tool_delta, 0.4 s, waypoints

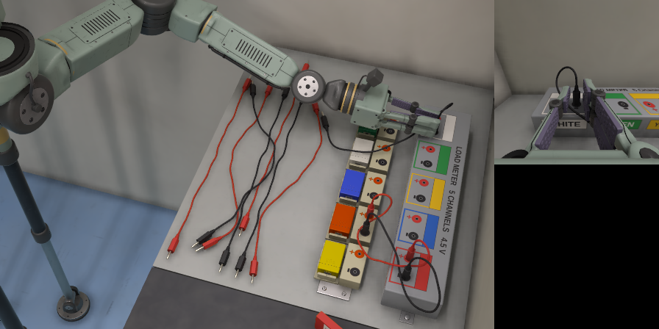R 351 1000 944, 95 9 -30, -30 0 -95, 22. Base. Camera 1084, -1 77 64, 100 1 0

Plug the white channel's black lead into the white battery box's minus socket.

R559504432470470529500 B500500500
